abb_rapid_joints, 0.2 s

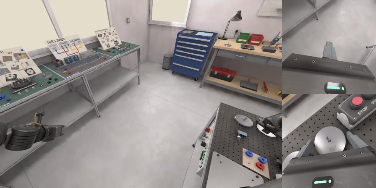R joints 57 68 -122 34 -17 -5 -19, 361 -949 809, 18 -68 -71, -97 -25 0, 110. L joints 35 53 -32 119 -69 -42 -74, 557 329 942, 65 -16 -74, -24 -97 0, 0. Torso joints 771. Base. Camera 133 -18 1476, 74 -16 -65, -21 -98 0
T_ROB_R: MoveAbsJ [57.2,67.6,-122.3,34.3,-17.3,-5.1,-18.7], vmax, fine, tool0;
T_ROB_R: g_MoveTo 110.0;
T_ROB_L: MoveAbsJ [35.2,53.0,-31.7,118.5,-69.3,-42.2,-74.2], vmax, fine, tool0;
T_ROB_L: g_MoveTo 0.0;
Set_torso [771.3];
Set_base [0.0,0.0,0.0];

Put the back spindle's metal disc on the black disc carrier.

T_ROB_R: MoveAbsJ [57.2,67.5,-122.3,34.3,-17.3,-5.1,-18.7], vmax, fine, tool0;
T_ROB_R: g_MoveTo 88.0;
